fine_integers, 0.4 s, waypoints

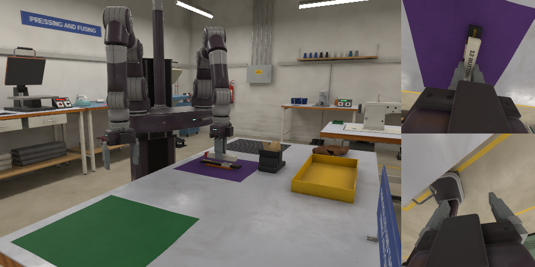R 251 -330 904, 0 0 -100, 0 -100 0, 94. L 393 13 911, -2 1 -100, 38 -92 -1, 21. Base. Camera 1190 -677 1195, -79 59 -19, 60 80 0
25083,-32981,90399,-31396,-4,31,9400,39304,1287,91093,-30734,-6086,223,2144,0,0,0

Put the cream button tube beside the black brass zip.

25064,-32951,90418,-31405,-2,16,9400,39304,1287,89893,-30796,-6098,174,1862,4,-16,-5
